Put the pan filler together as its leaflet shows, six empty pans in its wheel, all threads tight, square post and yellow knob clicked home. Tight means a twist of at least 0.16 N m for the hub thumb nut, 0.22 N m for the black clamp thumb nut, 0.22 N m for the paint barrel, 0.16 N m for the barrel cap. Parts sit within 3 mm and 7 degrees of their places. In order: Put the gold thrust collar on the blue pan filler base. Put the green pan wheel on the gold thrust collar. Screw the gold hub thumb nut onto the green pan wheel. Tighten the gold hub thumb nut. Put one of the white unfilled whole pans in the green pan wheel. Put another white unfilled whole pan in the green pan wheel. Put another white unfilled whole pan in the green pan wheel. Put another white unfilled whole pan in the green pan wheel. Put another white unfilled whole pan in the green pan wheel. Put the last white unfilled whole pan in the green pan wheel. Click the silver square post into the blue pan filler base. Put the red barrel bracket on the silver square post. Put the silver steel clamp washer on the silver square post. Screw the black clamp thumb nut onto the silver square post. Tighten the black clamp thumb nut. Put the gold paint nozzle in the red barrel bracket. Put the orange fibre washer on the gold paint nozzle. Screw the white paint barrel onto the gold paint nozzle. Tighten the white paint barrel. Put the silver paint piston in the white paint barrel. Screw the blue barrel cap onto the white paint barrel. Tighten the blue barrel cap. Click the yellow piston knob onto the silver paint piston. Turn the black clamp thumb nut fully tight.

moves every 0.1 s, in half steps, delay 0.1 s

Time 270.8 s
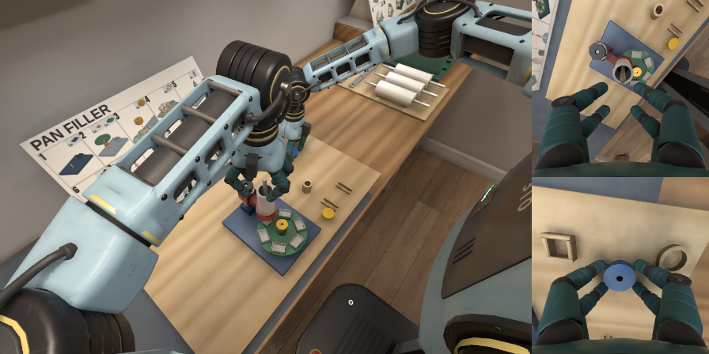C553 R514647386500600500556500583035t518474631i519526631m481526631r481474631e584559383 L495598319498600503598503481033t519525631i519476631m481477631r481523631e463551248

Rt500504500i500495500m500495500 L429486391498482498500
Rt500504500i500495500m500495500r500504500 L426498386498480498500
Rt501500500i500499500m500499500r500501500 L426502384496480497500
Rt500504499i500492498m500492498r500508498 L426508386496480499500
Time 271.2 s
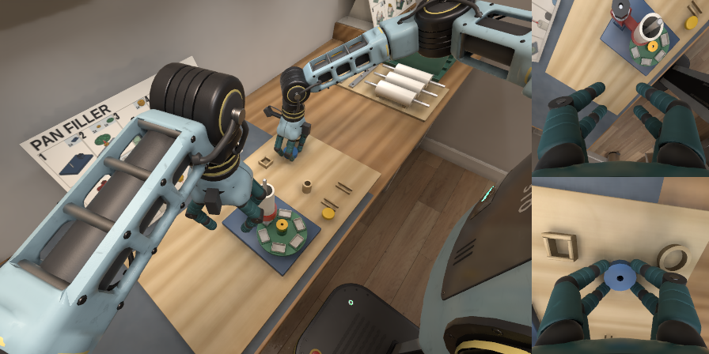C553 R514646386500600500556500583026t518478631i519521631m481522632r481478631e584559383 L482595299499600503600501493040t519528631i519472631m481473631r481528631e461550228

Rt500509497i500485495m500484494r500515495 L428518387496480499500
Rt500512496i500481493m500480492r500520493 L432538396496480499500
Rt500509497i500485494m500484494r500516494 L442552408496480499500
Ri500485494r500516494 L459562434496480499500
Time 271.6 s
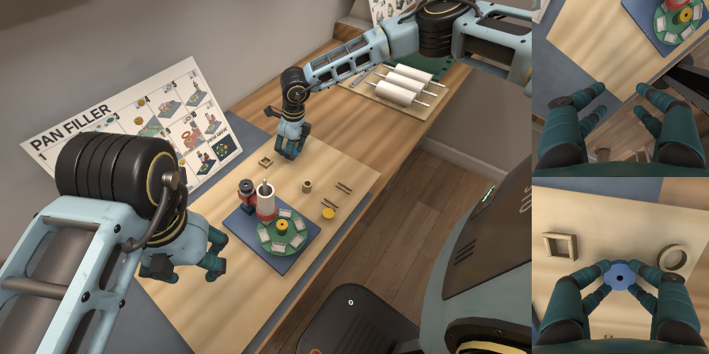C553 R514646386500600500556500583021t519481630i519518631m481518630r481480631e584559383 L469599281500600502600500505040t519528631i519472631m481472631r481528631e466551206

Rt499509497i500484493m500485494r500517493 L478558461498482500500
Rm500484494r500518493 L491540484498488502500
hold
R502500500
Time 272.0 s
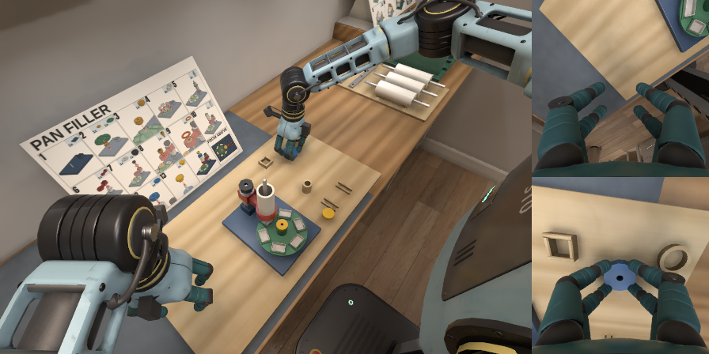C553 R514646386500600500556500583021t519481630i519518630m481518630r481480630e584559383 L464608274500600500599500515040t519528631i519472631m481472631r481528631e470554198

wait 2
L502498498
hold
R502494500
R502484500500496500500
R502460498500480500500
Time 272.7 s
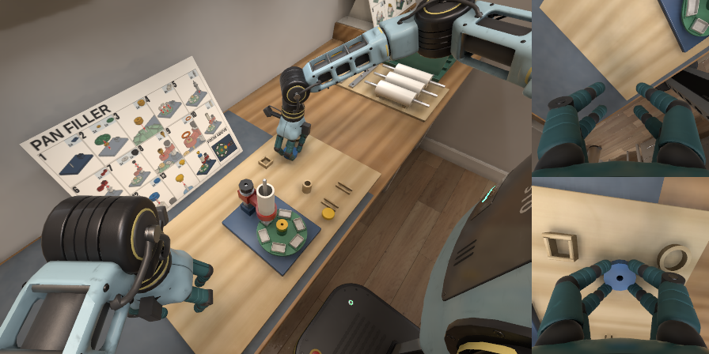C553 R514646386500600500556500583021t519481630i519518630m481518630r481480630e584559383 L464608274500600500599500515040t519528631i519472631m481472631r481528631e470554198

R501436496500458500500
R500410492500438500500
R499394485500426500500
R495384476500420500500
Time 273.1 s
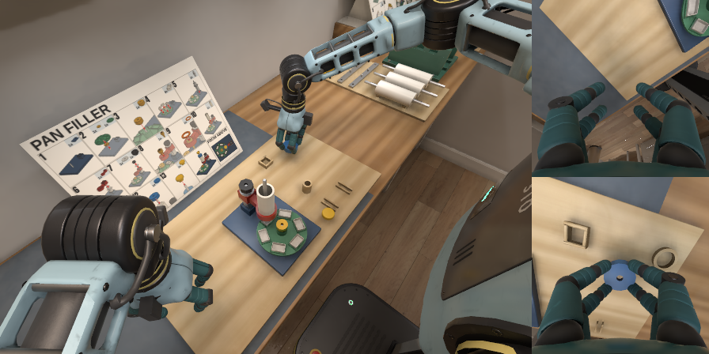C553 R514637385499600500538500592021t519481630i519518630m481518630r481480630e586554384 L464608274500600500599500515040t519528631i519472631m481472631r481528631e470554198

R493384466500418500500
R489388455500418498500e491452494
R486394442498418498500e486450489
R482402429498416498500e476460487
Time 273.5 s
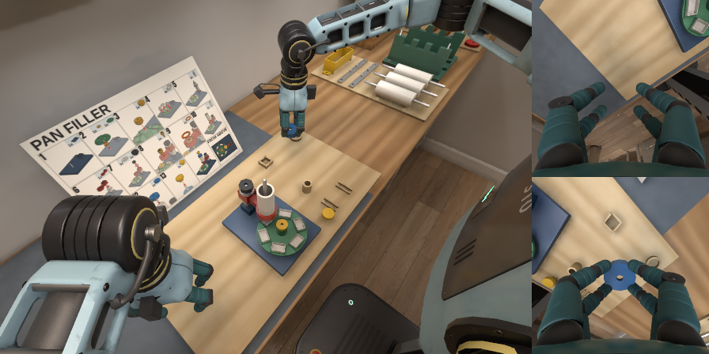C553 R513617380499600501491499600020t519481630i519517630m481518630r481480630e588546385 L464608274500600500599500515040t519528631i519472631m481472631r481528631e470554198

R479412416498416500500e471466484
R477424407500416500500e461472480
R474436399500418500500e454474474
R474448392500418500500e447480470
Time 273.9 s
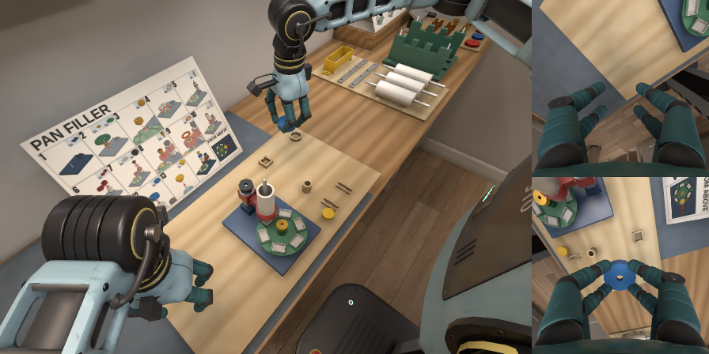C553 R509601367499600500443499582020t519481630i519517630m481518630r481480630e584539382 L464608274500600500599500515040t519528631i519472631m481472631r481528631e470553198

R472458390498418500500e442484465
R471470386498418500500
R471478386498418500500
R471484386500418500500
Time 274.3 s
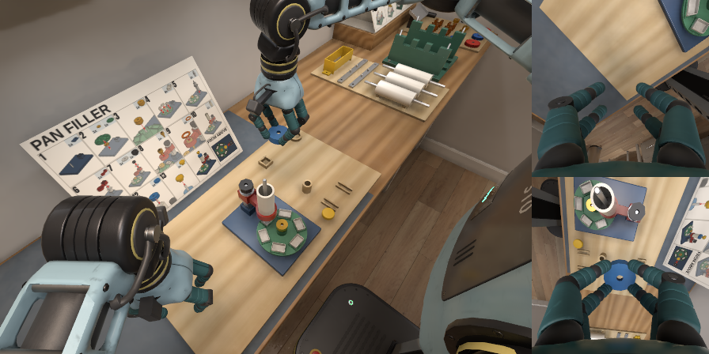C553 R503593348500600500411500545020t519481630i519517630m481518630r481480630e575535376 L464608274500600500599500515040t519528631i519472631m481472631r481528631e470554198

R472492390500418502500
R478510410500418502500
R487524436498422502500
R495524466498446502500
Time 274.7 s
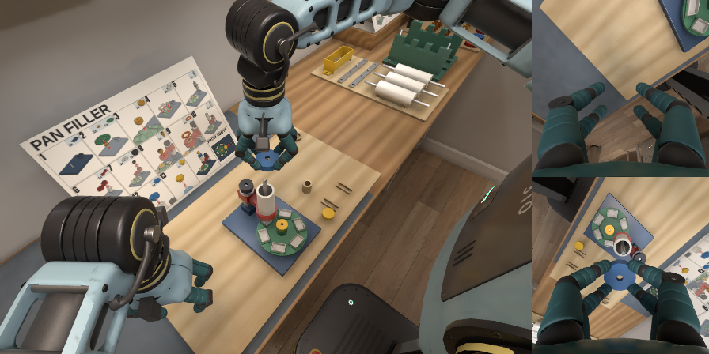C553 R498592329500600500400500496020t519481630i519517630m481518630r481480630e564536368 L464608274500600500599500515040t519528631i519472631m481472631r481528631e470554198

hold
R503504496500492500500
hold
hold
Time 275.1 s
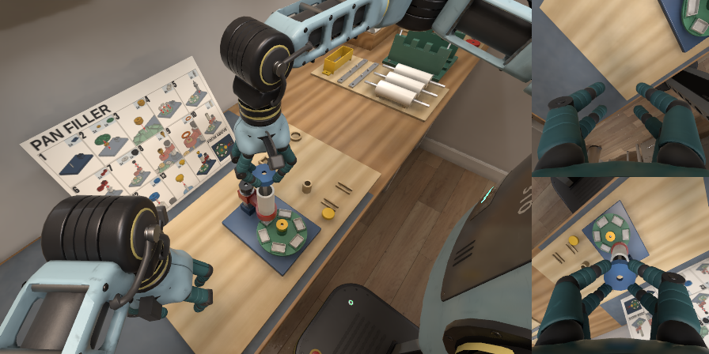C553 R496595324499600499404499472020t519481630i519517630m481518630r481480630e561538367 L464608274500600500599500515040t519528631i519472631m481472631r481528631e470554198

hold
hold
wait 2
R504500501
R504502503
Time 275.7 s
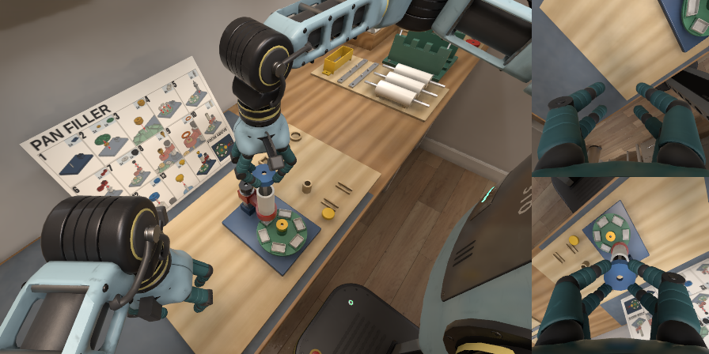C553 R496595324500600500404500472020t519481630i519517630m481518630r481480630e561538366 L464608274500600500599500515040t519528631i519472631m481472631r481528631e470554198

R504506503502500500500
R504508501
R504510501i501485494m501485494r501519492
R504510501
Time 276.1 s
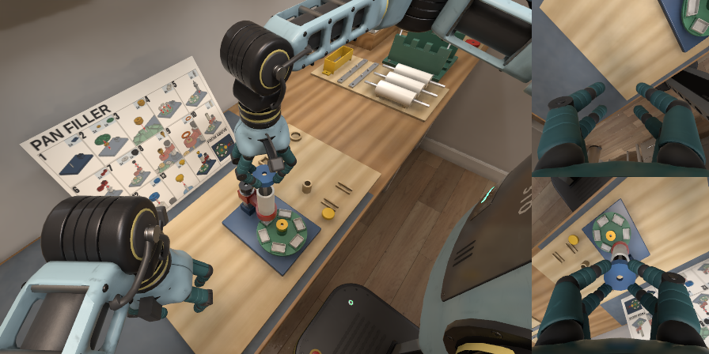C553 R497597325500600501404500472020t519481630i519517630m481518630r481480630e561538366 L464608274500600500599500515040t519528631i519472631m481472631r481528631e470554198

R504510501
R504508501i501485494m501485494r501518493
hold
hold
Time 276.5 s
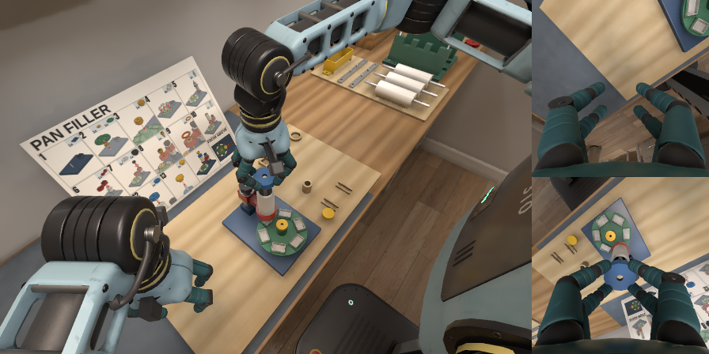C553 R497598325500600501404500472020t519481630i519518630m481518630r481481630e561539367 L464608274500600500599500515040t519528631i519472631m481472631r481528631e470554198

hold
R502514498
R502530498
R502542500
R502542500
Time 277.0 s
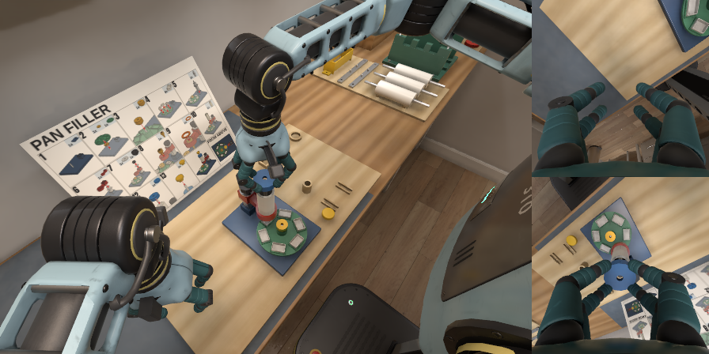C553 R497601325500600501404500473020t519481630i519518630m481518630r481481630e560540367 L464608274500600500599500515040t519528631i519472631m481472631r481528631e470554198

R504532501
R504520501
hold
hold
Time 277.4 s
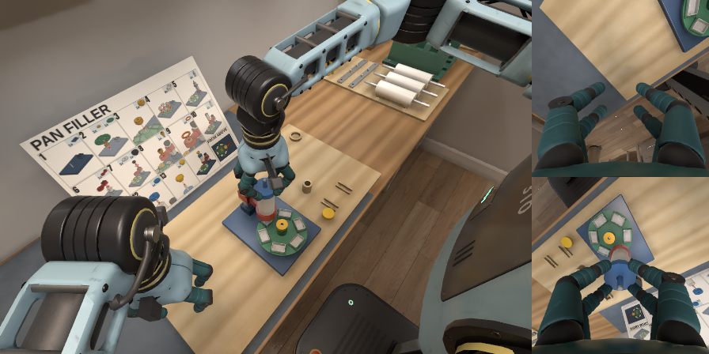C553 R497607325500600501404500472020t519481630i519518630m481518630r481481630e560543367 L464608274500600500599500515040t519528631i519472631m481472631r481528631e470554198

hold
hold
R502500500500548500500i501485494m501485495r501518493e500490498
R502500500500594500500
R502500500500630500500
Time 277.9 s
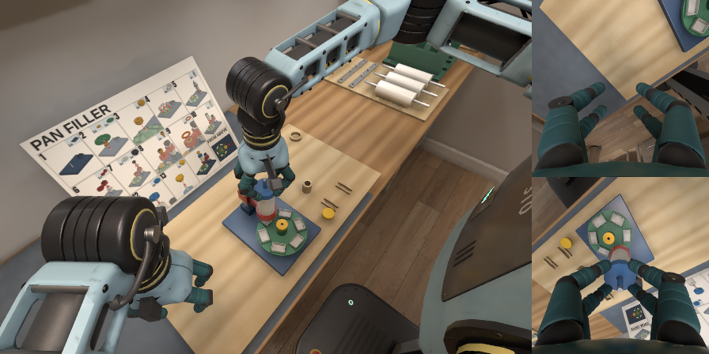C553 R496607325500600500402500479020t519481630i519518630m481518630r481481630e560543367 L464608274500600500599500515040t519528631i519472631m481472631r481528631e470554198

R502500500500638500500
R502500500500642500500
R502500502500642502500
R502500502500642502500e499486496
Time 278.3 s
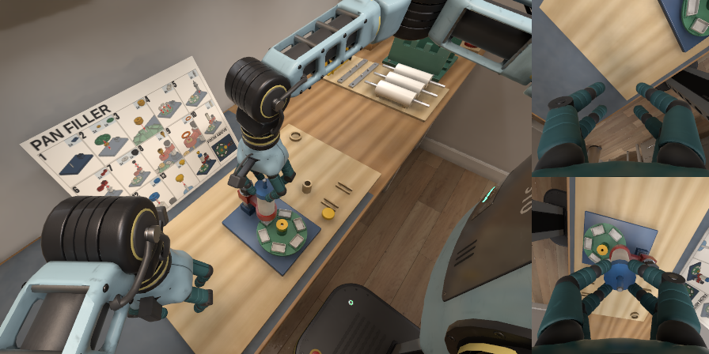C553 R496607325500600500417500555020t519481630i519517630m481518630r481481630e560541366 L464608274500600500599500515040t519528631i519472631m481472631r481528631e470554198

R502500502500642500500
R502500502500642500500i501485495m501485495r501518493
R502500502500640500500i501485495m501485495r501518493
R504500503500640500500i501485495m501485495r501518493
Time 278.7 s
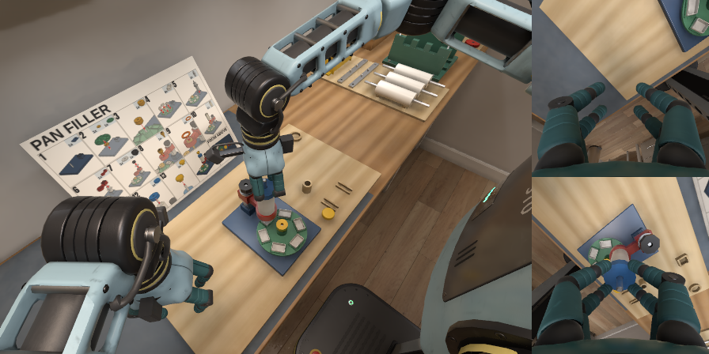C553 R496607325500600500488500599020t519481630i519517630m481518630r481481630e560539366 L464608274500600500599500515040t519528631i519472631m481472631r481528631e470554198

R504500503500642500500i501485494m501485494r501518492e499482494
R504500503500642500500i501485494m501485494r501518492
R504500503500642500500i501485494m501485494r501518492
R504500503500642502500i501485495m501485495r501518493
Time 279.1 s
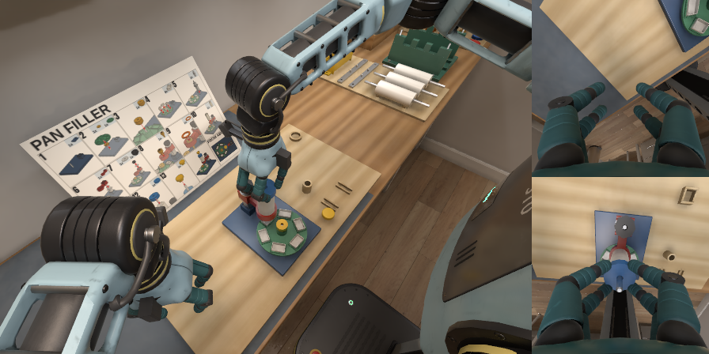C553 R497607325501600500567500574020t519481630i519517630m481518630r481481630e560536365 L464608274500600500599500515040t519528631i519472631m481472631r481528631e470554198

R504500503500642500500i501485495m501485495r501518493
R504500503500642500500i501485494m501485495r501518493
R504500503500642500500i501485494m501485495r501518493e499476487
R504500501500642500500i501485494m501485494r501518493
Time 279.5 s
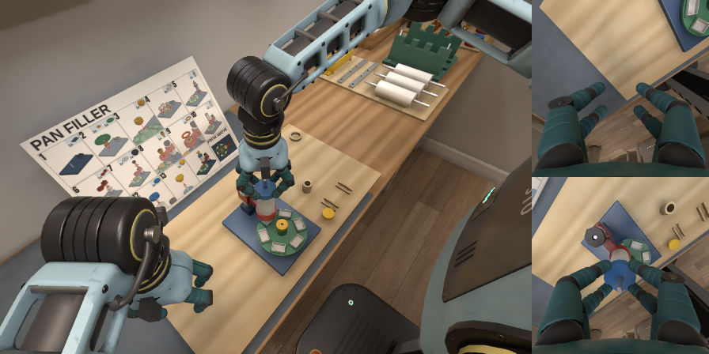C553 R497607325500600499600500498020t519481630i519517630m481518630r481481630e560533364 L464608274500600500599500515040t519528631i519472631m481472631r481528631e470554198

R504500501500642500500i501485494m501484494r501518492
R502500500500640500500i501485494m501484494r501518492
R502500500500640500500i501485494m501485495r501518493
R502500498500642500500i501485494m501485494r501518493
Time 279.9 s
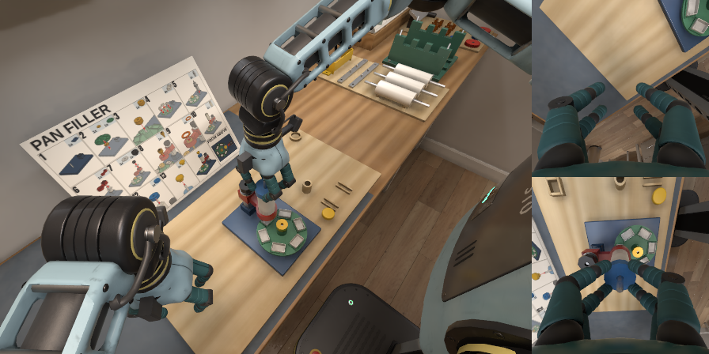C553 R497607325500600499564500423020t519481630i519518630m481518630r481481630e560528362 L464608274500600500599500515040t519528631i519472631m481472631r481528631e470554198

R502500500500642500500i501484494m501485494r501518493
R502500500500642500500i501484494m501485494r501518493e496468472
R504500501500634500500i501484494m501484494r501518493
R504500501500594500500i501484494m501484494r501518493
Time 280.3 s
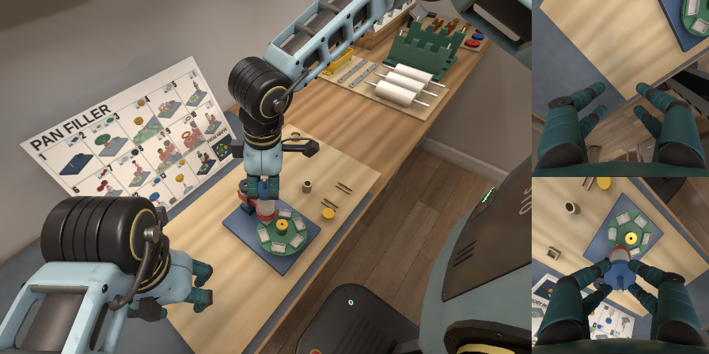C553 R497608325499600499484499401020t519481630i519518630m481518630r481481630e560524359 L464608274500600500599500515040t519528631i519472631m481472631r481528631e470554198

R504500501502548500500i501484494m501484494r501518493
Ri501484494m501484494r501518493
Ri501484494m501484494r501518493
R504500501500500500500i501484494m502484494r501518493
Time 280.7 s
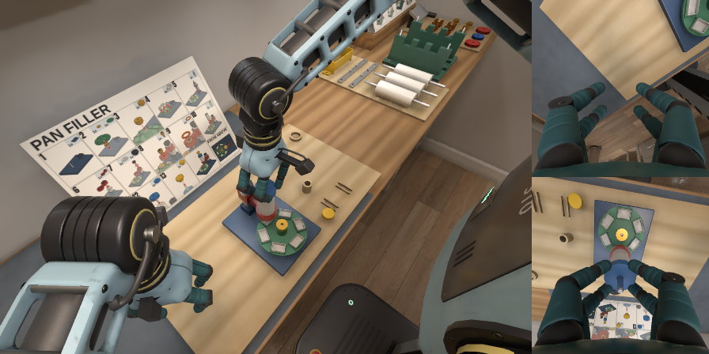C553 R497608325499600500445500416020t519481630i519518630m481518630r481481630e560521356 L464608274500600500599500515040t519528631i519472631m481472631r481528631e470554198

Rt500507498i501488496m501488496r501514495
R504498501t500502500i500496499m500496499r500505499
Rt500499500i500501500m500501500r500499500
Rt500497500i500503500m500503500r500497500
R504498501500492500500t500495500i500504500m500504500r500495500
R504496501500452500500t500491500i500509500m500509500r500492500
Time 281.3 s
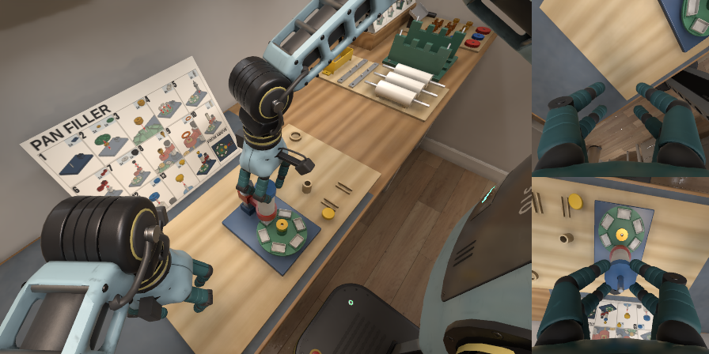C553 R497607325499600500445500416025t519479630i519520631m481521631r481478630e560521356 L464608274500600500599500515040t519528631i519472631m481472631r481528631e470554198

R504494503500408500500i500510500m500510500r500492500
R504496503500374500500t500496500i500507500m500507500r500496500
R502498500500362500500t500499500i500502500m500502500
R502500500502360500500t500500501
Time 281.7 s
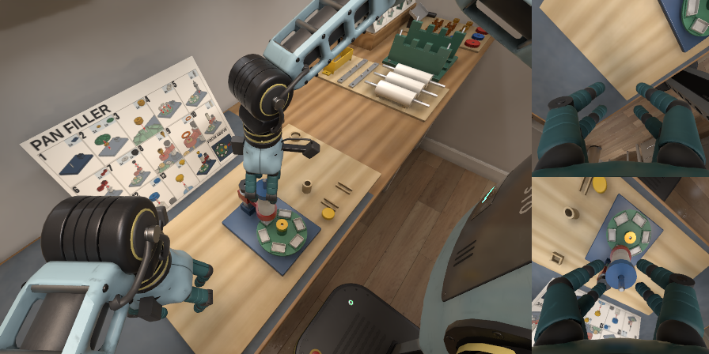C553 R497607325500600500497500400042t519471630i519530631m481530631r481471631e560523359 L464608274500600500599500515040t519528631i519472631m481472631r481528631e470554198

R502500500502360500500
R502500500500360500500r500500501
R502498500500360500500
R502498502500360500500
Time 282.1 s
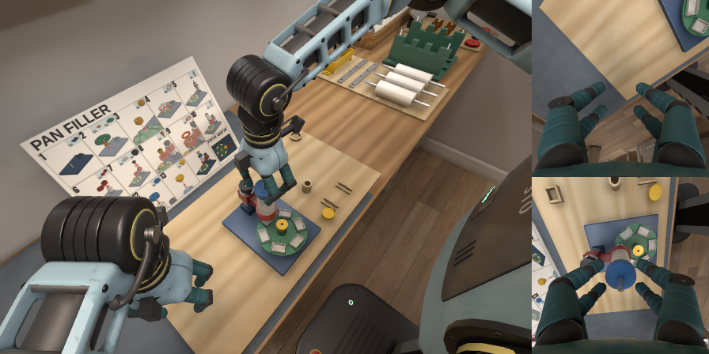C553 R497607325500600500573500432042t519471631i519529631m481530631r481471631e560529362 L464608274500600500599500515040t519528631i519472631m481472631r481528631e470554198

R502498500500360502500
R502500500500360502500e498520508
R502500500500358502500
R502500500500358500500
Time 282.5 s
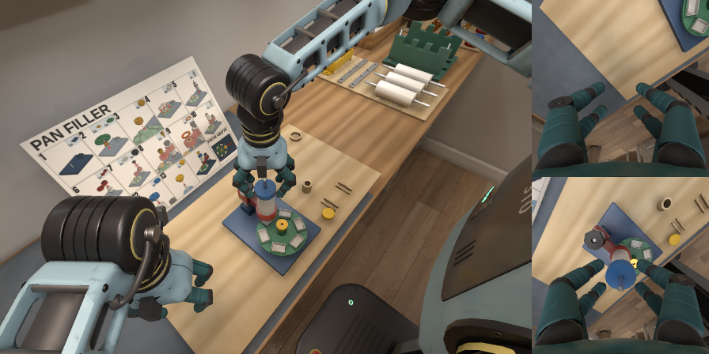C553 R496607325500600500599500510042t519471631i519529631m481530631r481471631e560533364 L464608274500600500599500515040t519528631i519472631m481472631r481528631e470554198

R502498498500360500500
R502498498500360500500
R502500498500360502500
R504500499500360502500e499514504
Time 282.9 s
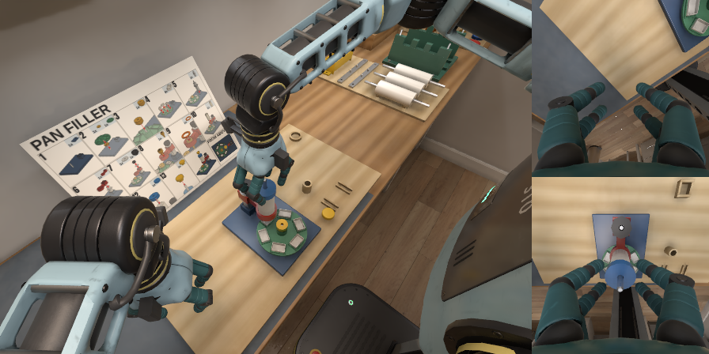C553 R496607325500600500558500582042t519471631i519529631m481530631r481471631e560536365 L464608274500600500599500515040t519528631i519472631m481472631r481528631e470554198

R504500499500360502500
R502498498500358500500
R502498498500358500500
R504500501500360500500
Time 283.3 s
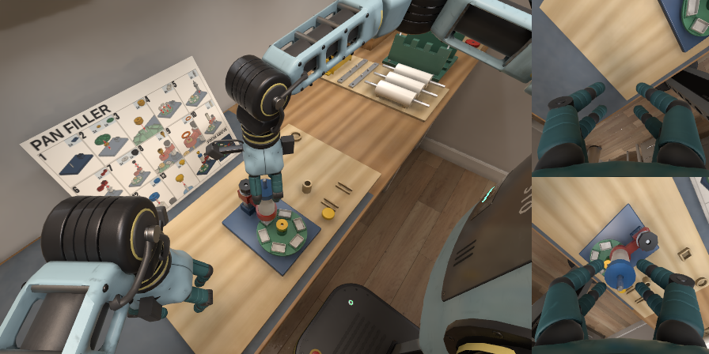C553 R496607325500600500487500599042t519471631i519529631m481530631r481471631e560539366 L464608274500600500599500515040t519528631i519472631m481472631r481528631e470554198

R504500501500360502500
R504500501500360500500
R504498501500360500500e498506500
R504498499500360500500
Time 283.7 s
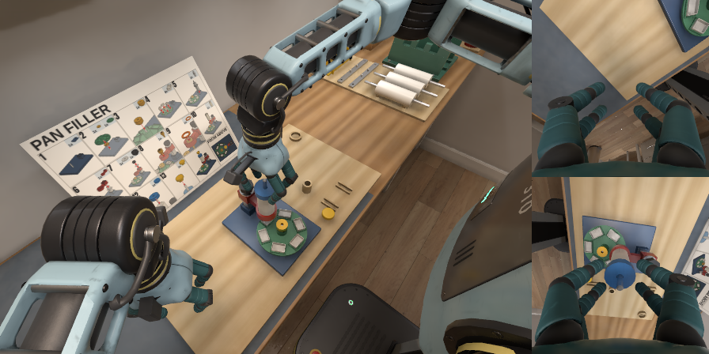C553 R496607325500600500411500546042t519471631i519529631m481530631r481471631e560542367 L464608274500600500599500515040t519528631i519472631m481472631r481528631e470554198

R504500499500366500500t500505500i500496501m500496501r500506500
R504500499500406500500
R502502500500452500500t500505500i500495500m500495500r500506500
Rt500505500i500494500m500495500r500506500
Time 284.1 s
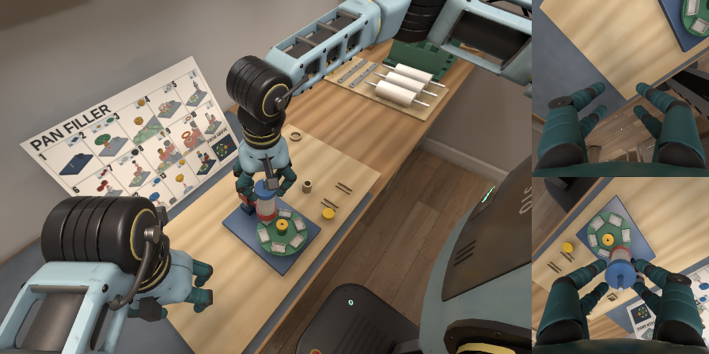C553 R497607325500600500403500477034t519475631i519526631m481527631r481476631e560543367 L464608274500600500599500515040t519528631i519472631m481472631r481528631e470554198

R502500500t500505500i500494500m500494500r500506500
Rt500505500i500494500m500495500r500506500
Rt499500500i500494500m500495500r500501500
Rt500501499i500497499m500498499r500503499
Rt500506498i500491497m500491497r500511496
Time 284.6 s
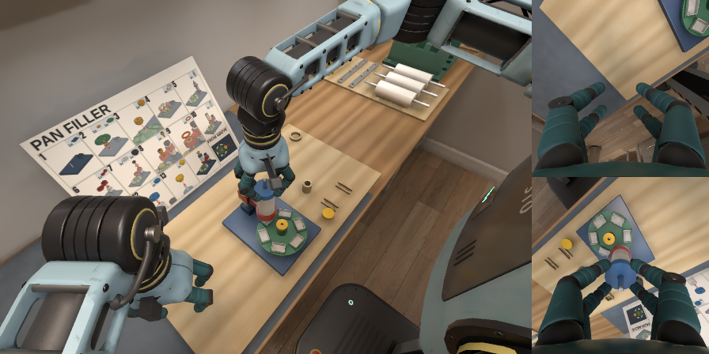C553 R497607325500600500403500475025t518479631i519520632m481521632r481479632e560543367 L464608274500600500599500515040t519528631i519472631m481472631r481528631e470554198

Rt500512496i500484494m500484494r500519493
R504498501500508500500t500514495i500480492m500481493r500523491
R502498500500546500500
R502500500500592500500r500520492
R502500500500626500500m500482493
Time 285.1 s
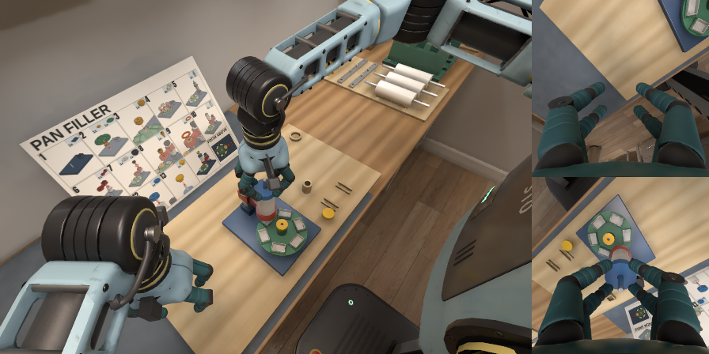C553 R497607325500600500402500482020t519482630i519519631m481519631r481482631e560543367 L464608274500600500599500515040t519528631i519472631m481472631r481528631e470554198

R502500500500638500500
R502500500500640500500e499486496
R502500500500640502500
R502498502500640502500
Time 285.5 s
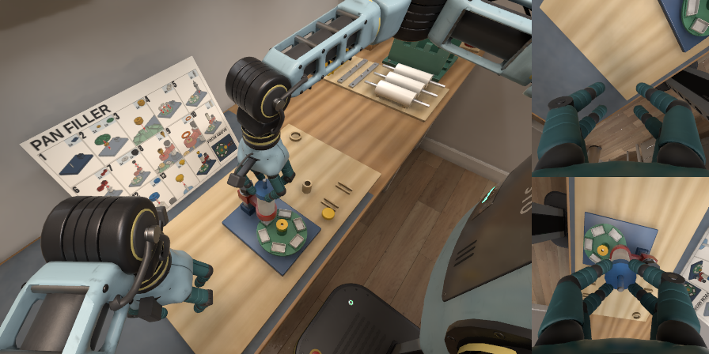C553 R497607325500600500418500557020t519482630i519518631m481519631r481482631e560542366 L464608274500600500599500515040t519528631i519472631m481472631r481528631e470554198

R502498502500642500500
R502500502500642500500
R502500502500642500500
R502498502500640500500e499482494
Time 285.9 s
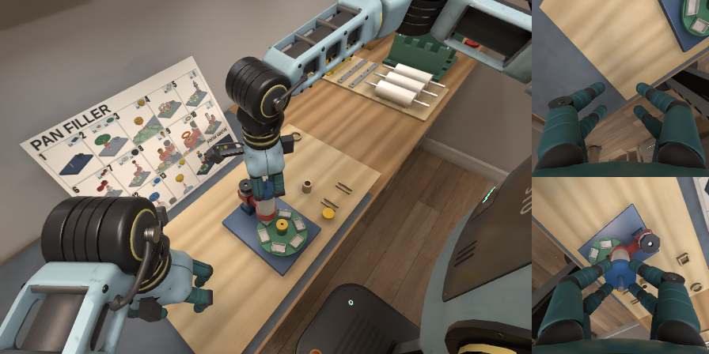C553 R497607325500600500489500599020t519482630i519518631m481519631r481482631e560539366 L464608274500600500599500515040t519528631i519472631m481472631r481528631e470554198

R502498502500640500500
R502498502500642500500
R504498503502642500500
R504500503502642500500
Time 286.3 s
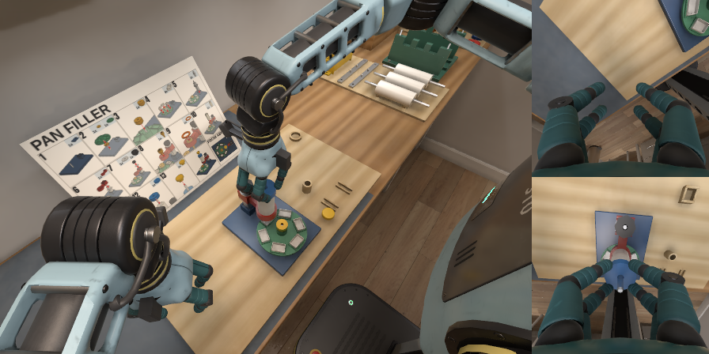C553 R497607325500600500568500573020t519482630i519518631m481519631r481482631e560536365 L464608274500600500599500515040t519528631i519472631m481472631r481528631e470554198

R504498503502640500500
R504498503500640500500e500476490
R504498503500640500500
R505498503500642500500
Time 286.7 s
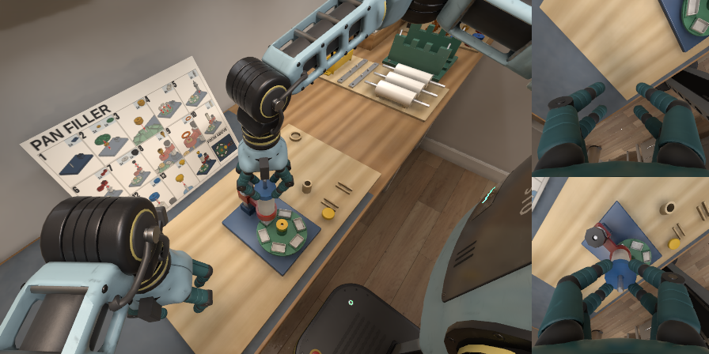C553 R497607325500600500600500508020t519482630i519518631m481519631r481482631e560533364 L464608274500600500599500515040t519528631i519472631m481472631r481528631e470554198

R504498501500642500500
R504500499500642500500
R504500499500640500500
R504498499500640500500
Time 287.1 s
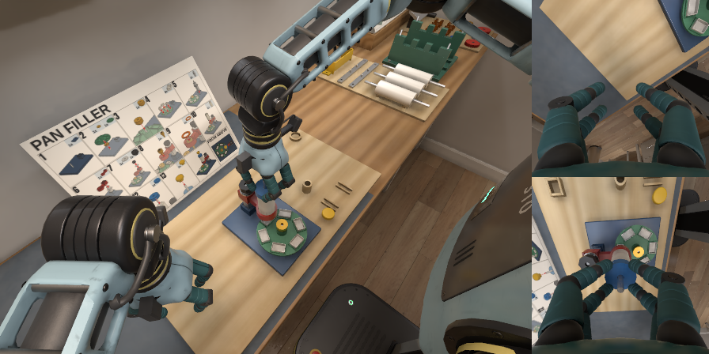C553 R497608325500600500563500423020t519482630i519518631m481519631r481482631e560529362 L464608274500600500599500515040t519528631i519472631m481472631r481528631e470554198

R504498501500640500500
R502498500500642498500e495470474
R504498501500634498500t499510497i500481492
R504498501500594500500
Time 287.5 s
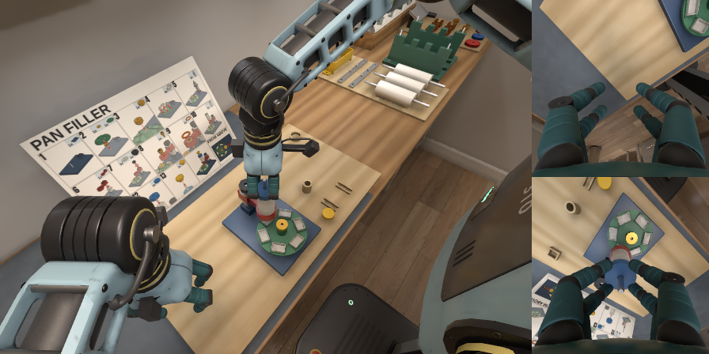C553 R497608325500600500484500401020t519483630i519518631m481519631r481482631e560525359 L464608274500600500599500515040t519528631i519472631m481472631r481528631e470554198

R504498501500548500500
hold
hold
hold
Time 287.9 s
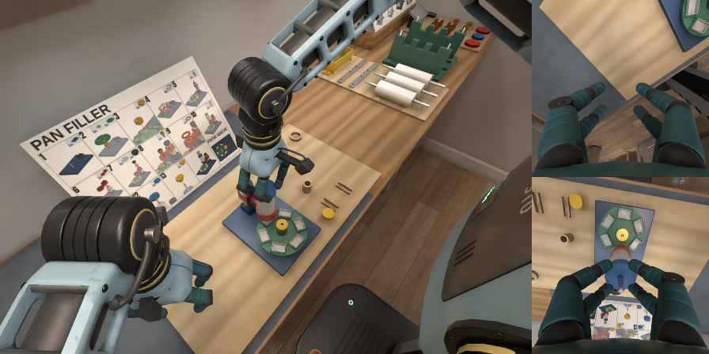C553 R497608325500600500445500416020t519482630i519518631m481519631r481482631e560522357 L464608274500600500599500515040t519528631i519472631m481472631r481528631e470554198

Rt500508497i500485494m500486495r500515494
R504496501t500503499i500495498m500495498r500505498
Rt500499500i500501500m500501500r500499500
R504496501500492500500t500497500i500503500m500503500r500497500
R504496501500454500500t500495500i500504500m500504500r500495500
R504496501500408500500t500490500i500509500m500509500r500489500
R502498500500376502500i500509500m500510500r500491500
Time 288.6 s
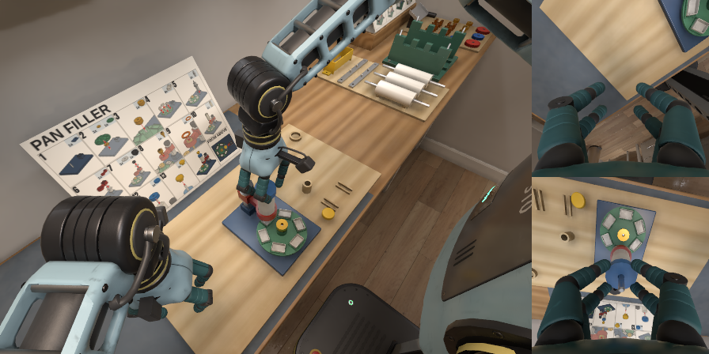C553 R497607325500600500452500412028t519479630i519523631m481523631r481479631e560522357 L464608274500600500599500515040t519528631i519472631m481472631r481528631e470553198

R502500500500362500500i500505500m500508500r500495500
R502500500500360500500m500502500
R502500500500360500500t500500501m500499500
R504500501500360500500m500498500
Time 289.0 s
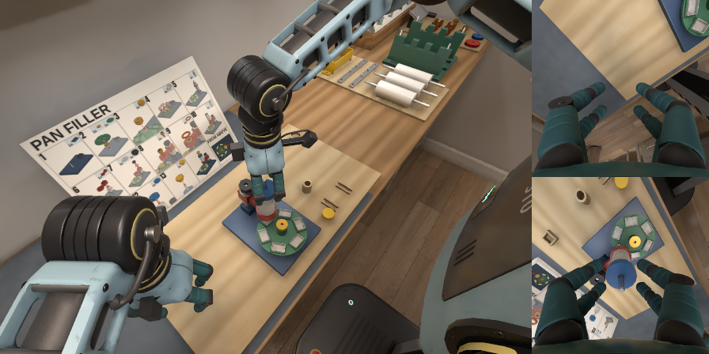C553 R497607325500600500517500402043t519471631i519530631m481531631r481471631e560527361 L464608274500600500599500515040t519528631i519472631m481472631r481528631e470554198

R504498501500360502500
R502498500500358502500
R502498500500358502500
R502500500500360500500
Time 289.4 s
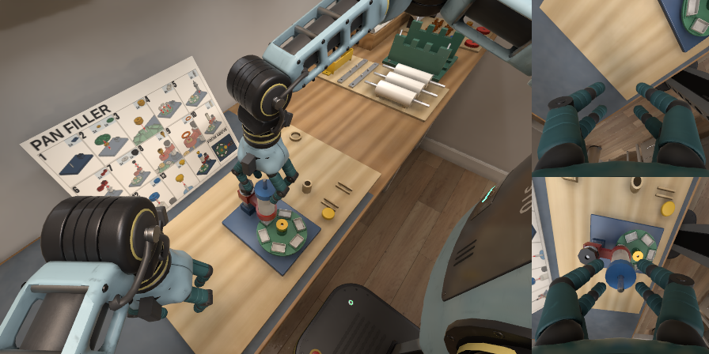C553 R497607325500600500591500458043t519471632i519530631m481530631r481471631e560532363 L464608274500600500599500515040t519528631i519472631m481472631r481528631e470554198

R502500500500360500500e497516504
R502500498500360500500
R502498498500360502500
R502498498500360502500
